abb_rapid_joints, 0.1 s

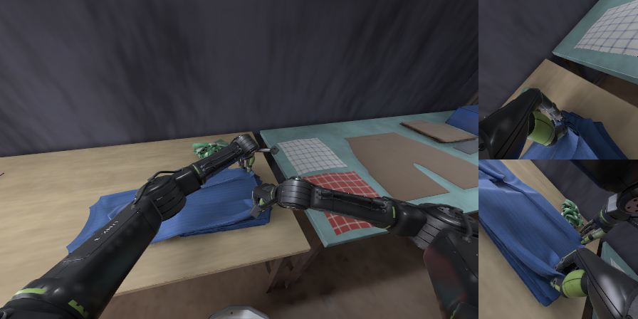R joints 64 43 -80 122 40 -71 54, 436 -78 860, 0 0 -100, 89 46 0, 0, tips 17 43 124, 22 58 125, 4 56 126, -12 51 122, -28 52 109. L joints 71 -3 -70 50 35 -67 50, 652 -46 860, 0 0 -100, -100 7 0, 1, tips 16 -31 124, 22 -47 125, 8 -47 125, -13 -47 122, -28 -49 109. Torso joints 391. Base. Head 0 40. Camera 109 -1 1369, 76 0 -65, 0 -100 0
T_ROB_R: MoveAbsJ [64.1,42.5,-79.6,122.1,40.5,-70.5,54.4], vmax, fine, tool0;
T_ROB_R: g_MoveTo 0.0;
T_ROB_R: Set_thumb [17.0,42.7,124.1];
T_ROB_R: Set_index [22.3,58.0,125.3];
T_ROB_R: Set_middle [4.0,56.5,126.4];
T_ROB_R: Set_ring [-12.5,50.5,122.0];
T_ROB_R: Set_little [-27.9,52.2,109.2];
T_ROB_L: MoveAbsJ [70.9,-2.7,-69.9,50.1,34.7,-67.5,49.5], vmax, fine, tool0;
T_ROB_L: g_MoveTo 1.2;
T_ROB_L: Set_thumb [15.9,-30.9,124.0];
T_ROB_L: Set_index [21.6,-47.0,124.6];
T_ROB_L: Set_middle [7.7,-47.1,125.5];
T_ROB_L: Set_ring [-12.7,-47.0,121.8];
T_ROB_L: Set_little [-27.9,-49.1,109.0];
Set_torso [390.9];
Set_base [0.0,0.0,0.0];
Set_head [0.0,40.0];

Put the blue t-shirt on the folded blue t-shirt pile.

T_ROB_R: MoveAbsJ [63.8,42.6,-79.8,121.6,40.1,-70.0,54.2], vmax, fine, tool0;
T_ROB_R: Set_thumb [20.0,74.5,106.3];
T_ROB_R: Set_index [20.1,40.6,117.4];
T_ROB_R: Set_middle [4.6,44.7,119.9];
T_ROB_R: Set_ring [-12.5,50.6,122.0];
T_ROB_R: Set_little [-28.0,51.7,109.3];
T_ROB_L: MoveAbsJ [71.2,-3.0,-71.3,49.2,35.7,-66.4,50.0], vmax, fine, tool0;
T_ROB_L: g_MoveTo 0.0;
T_ROB_L: Set_thumb [19.1,-64.5,109.6];
T_ROB_L: Set_index [18.2,-29.4,115.2];
T_ROB_L: Set_middle [5.1,-37.9,120.4];
T_ROB_L: Set_ring [-12.7,-46.5,121.7];
T_ROB_L: Set_little [-27.8,-49.1,109.0];
Set_base [-0.1,0.1,0.0];
Set_head [0.1,40.0];
